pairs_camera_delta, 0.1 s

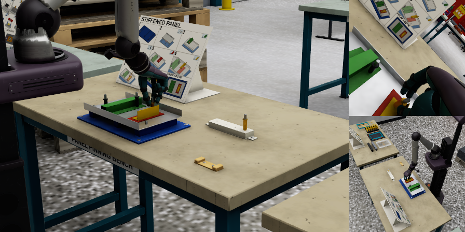R -73 -51 1895, 7 94 33, 57 -31 76, 19, tips 15 30 124, 23 64 125, 7 64 125, -10 40 66, -21 40 59. Camera 653, -2 -95 -32

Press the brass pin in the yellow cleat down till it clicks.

position x=-1 y=-21 z=-11 rotation rx=-0.3 ry=-0.4 rz=+1.2 thumb thumb_x=+0 thumb_y=+0 thumb_z=+0 index index_x=+0 index_y=+0 index_z=+0 middle middle_x=+0 middle_y=+0 middle_z=+0 ring ring_x=+0 ring_y=+0 ring_z=+0 little little_x=-1 little_y=+0 little_z=-1
